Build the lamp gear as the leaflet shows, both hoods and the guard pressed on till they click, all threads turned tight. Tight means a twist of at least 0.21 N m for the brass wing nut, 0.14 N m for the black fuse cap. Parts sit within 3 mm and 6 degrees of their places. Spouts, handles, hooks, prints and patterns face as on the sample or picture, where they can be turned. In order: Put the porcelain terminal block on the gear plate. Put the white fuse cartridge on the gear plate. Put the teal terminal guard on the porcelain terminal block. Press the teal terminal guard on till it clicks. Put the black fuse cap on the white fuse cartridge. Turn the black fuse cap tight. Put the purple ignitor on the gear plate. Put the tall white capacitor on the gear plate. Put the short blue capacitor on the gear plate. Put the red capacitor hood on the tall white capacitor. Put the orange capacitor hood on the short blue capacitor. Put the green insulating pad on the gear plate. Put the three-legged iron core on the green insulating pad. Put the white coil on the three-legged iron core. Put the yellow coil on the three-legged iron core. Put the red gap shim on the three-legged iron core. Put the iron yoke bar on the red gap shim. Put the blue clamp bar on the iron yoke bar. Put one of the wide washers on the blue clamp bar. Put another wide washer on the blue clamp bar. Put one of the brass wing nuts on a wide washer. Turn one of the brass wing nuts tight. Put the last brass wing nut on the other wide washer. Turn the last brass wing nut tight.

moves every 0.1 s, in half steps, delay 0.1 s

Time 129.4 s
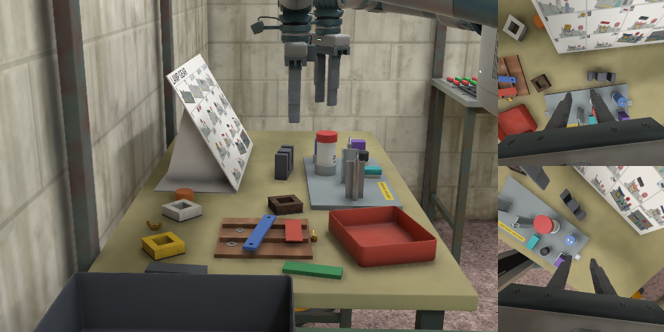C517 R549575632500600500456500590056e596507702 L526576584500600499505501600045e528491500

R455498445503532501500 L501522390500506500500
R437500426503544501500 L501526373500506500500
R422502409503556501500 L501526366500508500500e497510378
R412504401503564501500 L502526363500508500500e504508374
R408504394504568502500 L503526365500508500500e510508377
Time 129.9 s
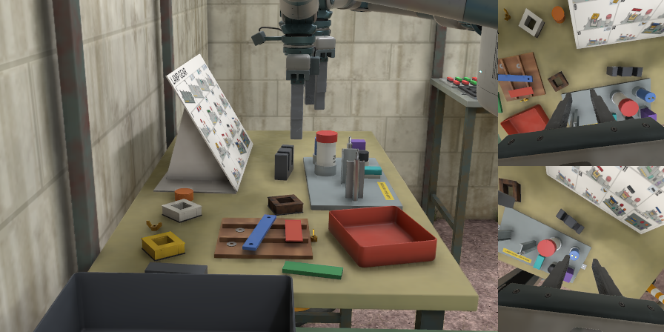C517 R538575619500600502482498598056e575506690 L526581560500600500510500600045e527492475

R407506392504570502500 L503526365500506500500e516512376
R406506391505572504500 L503526365499506498500e522516377
R406508391503572505500 L502526363499508498500e529518373
R408510390503572505500 L502526363499508498500e535520376
R408514390503572505500 L502526363500508500500e543520374
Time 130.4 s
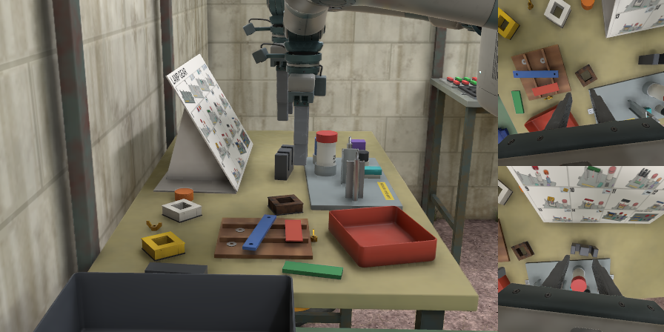C517 R518577597501600505533495594056e552505668 L526587532500600500515500599045e532495448

R410516389503572505500 L503526365500506500500e550520377
R410516389503572505500 L501526366498506501500e556518380
R411518390502574508500 L501528366498508501500e563522383
R409522391502574508500 L501530366498508501500e566524393
R406528398502570508500 L501530366500508500500e573526396
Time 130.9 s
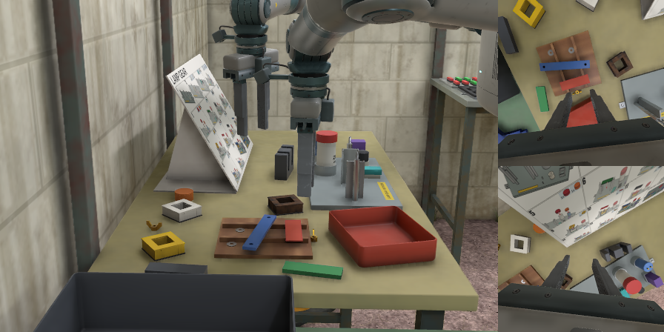C517 R500580575502600507573494568056e539506646 L526592507500600500520500598045e542498427

R403536404502566508500 L503532370499506498500e576526401
R399546425502562508500 L501534378500506500500e574526413
R395552449502562508500 L502538391498506501500
R394558487502560508500 L502544417
R401564518502556508500 L502548445
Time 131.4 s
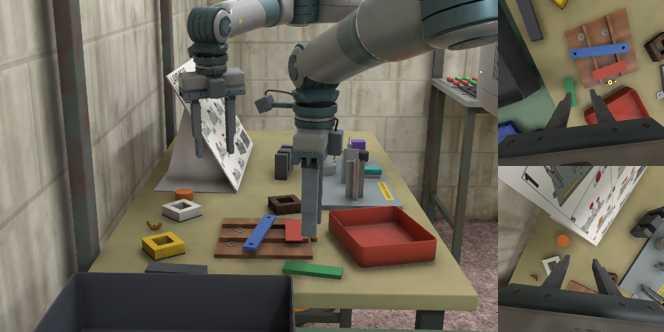C517 R480588556502600508597496526056e531512618 L526599480500600501525499597045e558503406

R422568533502546508500 L502542473
R446568535502532508500 L502530492
R471554525 L502518499
R489538516 L503506501500500500500
R498520508501502502500
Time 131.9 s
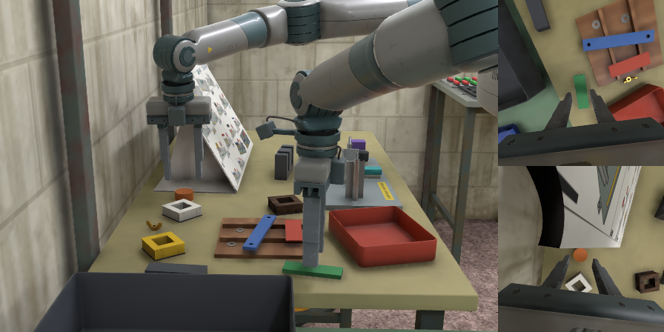C517 R464603560501600510600500495056e530522605 L526608473500600500526500597045e562508403

hold
hold
hold
hold
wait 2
R503498505 L503498505
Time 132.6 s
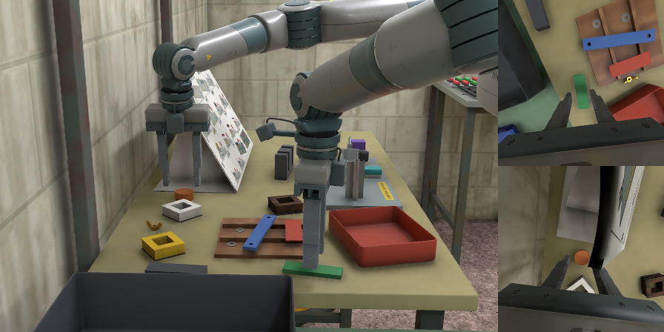C517 R463605560501599510600500494056e530523605 L526608473500600500526500597045e562508402

R504498507 L501498506
hold
R503496505
hold
hold
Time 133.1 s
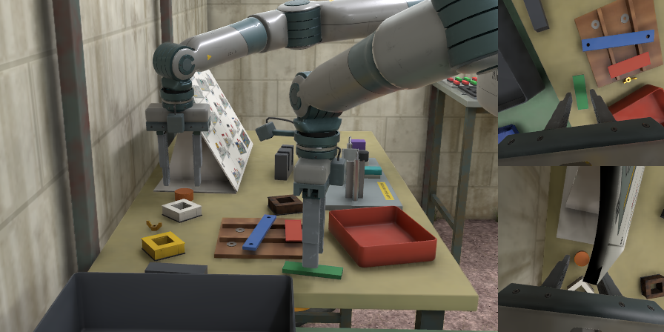C517 R463605561501599510600500494056e530523605 L526608473500600500526500597045e561508403

R504498502
R504500502
R505510504
R508522505
R509534507
R508540505
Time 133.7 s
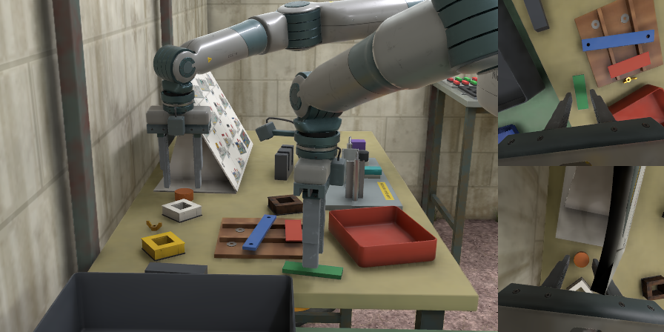C517 R464607561501599510600500494056e530524606 L526608473500600500526500597045e561508403

R504534502
R503524501
hold
R504504502
R504500502498500501500
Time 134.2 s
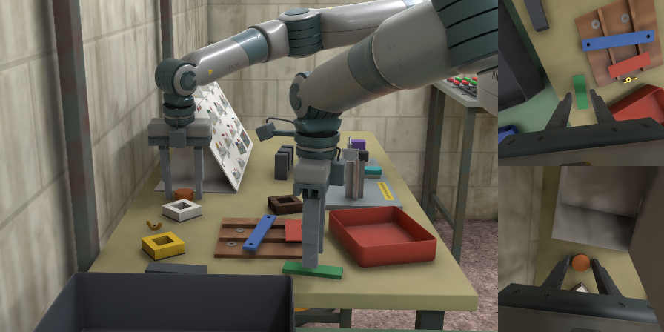C517 R464613561501599510600500494056e531527605 L526608473500600500526500597045e561508403

R504500502498500501476
hold
hold
hold
R503490501
R503474501
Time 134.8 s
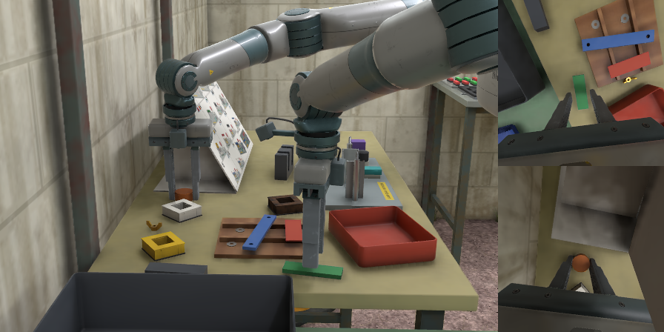C517 R464613562500600510600500494040e531528606 L526608473500600500526500597045e561508403

R511454496
R530434484
R556424476500498500500
R584420473
R604422482501496497500
